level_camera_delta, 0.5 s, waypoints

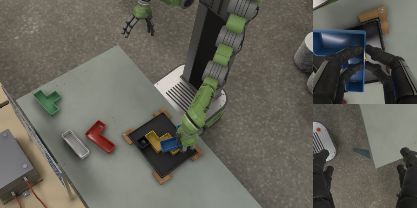R 17 1520 1297, -13 91 -40, -88 -30 -38, 126, tips 18 -74 147, 18 74 147, -18 74 147, -18 -74 147. L 232 1566 709, -1 100 4, 33 5 -94, 0, tips 18 5 145, 18 -7 145, -18 -7 145, -18 5 146. Base. Camera 2512, 6 86 50, 100 -7 0

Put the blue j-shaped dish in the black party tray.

R500500500 L526504470499466500500t500474483i500537473m500537473r500462472 B500500500
